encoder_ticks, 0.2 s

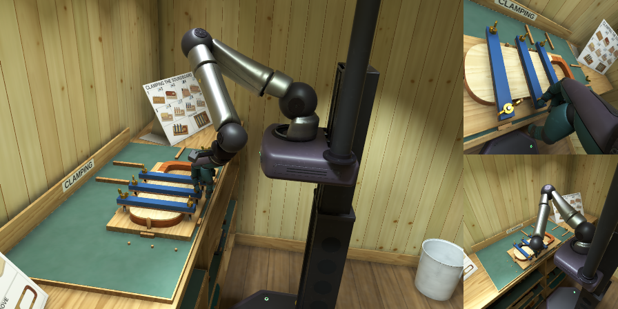R joints 6 67 65 133 -97 93 167, 319 145 107, 0 -1 -100, 72 -69 0, 24, tips 15 17 124, 16 69 125, 7 43 75, -10 40 66, -21 39 60. Torso joints 832. Base. Camera 125 1067 647, 11 -91 -41, -99 -14 5
2122,2806,2793,3566,945,3105,3950,24,15,17,124,16,69,125,7,43,75,-10,40,66,-21,39,60,832,0,0,2048

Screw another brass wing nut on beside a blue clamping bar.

2122,2806,2792,3564,941,3105,3946,33,15,17,124,19,87,126,7,43,75,-10,41,65,-21,39,60,832,0,0,2048
